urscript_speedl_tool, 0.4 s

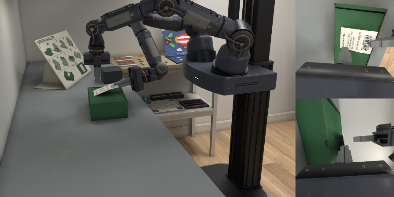R -144 423 1423, -88 15 -46, -15 -99 -3, 0. L -226 389 1383, -3 100 -1, 98 3 21, 0. Base. Camera 530, 0 33 95, 100 2 0

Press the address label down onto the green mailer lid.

speedl(in_tool([-0.001, -0.025, 0.003, 0.00, 0.00, 0.00]), a=5) # right
rq_move(244) # right
speedl(in_tool([0.035, 0.004, 0.110, 0.00, 0.00, 0.00]), a=5) # left
rq_move(254) # left
set_base([0.000, 0.000, 0.000])
